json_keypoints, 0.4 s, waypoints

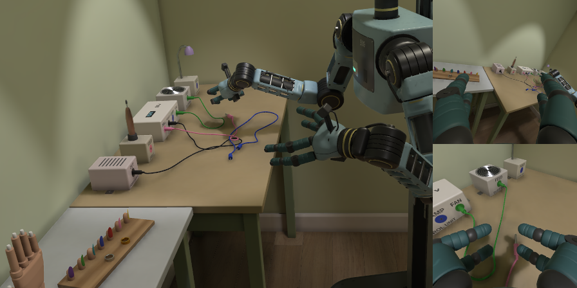R 497 -537 890, 38 -75 -55, -89 -45 0, 35, tips 19 -25 110, 19 25 110, -19 26 110, -19 -26 110. L 385 366 1071, 71 -70 -7, -65 -69 32, 112, tips 19 66 131, 19 -66 131, -19 -66 131, -19 66 131. Base. Camera 553 1484 1528, -1 -93 -38, -99 5 -11
{"right": {"points": [451.9, -447.6, 955.6, 521.4, -525.2, 890.0, 472.4, -549.7, 889.9], "thumb": [18.6, -25.4, 110.3], "index": [18.6, 25.5, 109.7], "middle": [-18.6, 25.6, 110.1], "ring": [-18.6, -25.6, 110.2]}, "left": {"points": [299.9, 450.3, 1079.4, 342.3, 320.7, 1091.9, 427.8, 411.5, 1049.8], "thumb": [18.6, 66.1, 131.0], "index": [18.6, -66.1, 131.0], "middle": [-18.6, -66.1, 131.0], "ring": [-18.6, 66.1, 131.0]}, "base": [0.0, 0.0, 0.000]}

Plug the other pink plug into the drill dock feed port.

{"right": {"points": [441.6, -456.7, 939.5, 503.3, -542.4, 876.1, 452.1, -561.6, 875.9], "thumb": [18.6, -25.6, 110.4], "index": [18.6, 25.8, 109.6], "middle": [-18.6, 25.9, 110.3], "ring": [-18.6, -25.7, 110.1]}, "left": {"points": [300.0, 450.4, 1079.4, 342.4, 320.8, 1091.8, 428.0, 411.7, 1049.9]}, "base": [0.2, -0.1, 0.000]}
